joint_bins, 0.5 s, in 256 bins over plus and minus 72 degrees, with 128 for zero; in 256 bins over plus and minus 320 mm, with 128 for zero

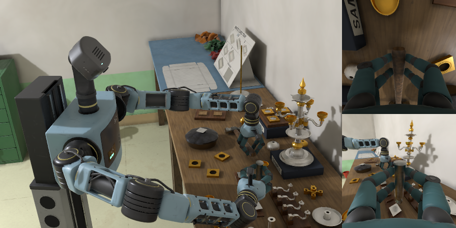R joints 97 36 -126 75 -137 -49 -40, 609 -40 185, 26 97 -2, 97 -26 3, 14, tips 19 -14 131, 19 17 130, -19 16 130, -19 -15 130. L joints 70 37 -61 55 65 -95 31, 597 348 32, -1 5 -100, -95 -31 0, 19, tips 18 17 129, 19 -18 130, -19 -18 131, -19 17 130. Torso joints 587. Base. Camera 536 -1168 967, -16 88 -45, 99 14 -6

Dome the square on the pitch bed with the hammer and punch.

128 128 128 128 128 128 128 0 128 128 128 128 128 128 128 128 128 128 128 128 140 132 131 117 127 118 113 9 128 128 128 128 128 128 128 128 128 128 128 128 128 128 128 128
